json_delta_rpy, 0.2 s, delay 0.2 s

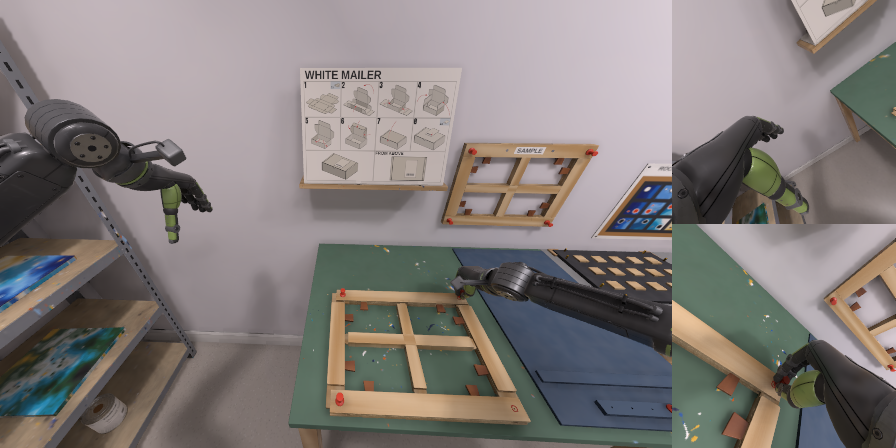R 582 -355 47, 9 -8 -99, 100 0 9, 0, tips 13 42 124, 24 53 125, 6 60 127, -10 43 56, -22 42 51. L 502 330 337, 1 0 -100, -100 0 -1, 96, tips 15 12 123, 21 -106 124, 4 -106 125, -13 -107 122, -28 -104 102. Base. Camera 112 4 590, 84 4 -54, 5 -100 0

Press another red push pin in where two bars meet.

{"right": {"position": {"x": 1.6, "y": -4.7, "z": 3.1}}}
